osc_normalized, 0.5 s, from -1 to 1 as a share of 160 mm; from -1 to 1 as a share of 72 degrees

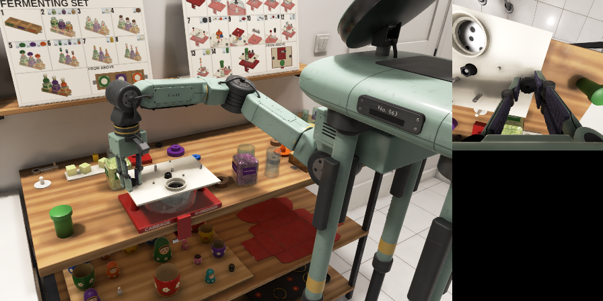R 518 465 112, 0 0 -100, -24 97 0, 25. Base. Camera -340 696 632, 76 -47 -44, -52 -86 3

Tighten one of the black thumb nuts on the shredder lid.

[0.015, 0.000, -0.006, 0.000, 0.000, -0.008, 1.00, 0.000, 0.000, 0.000]
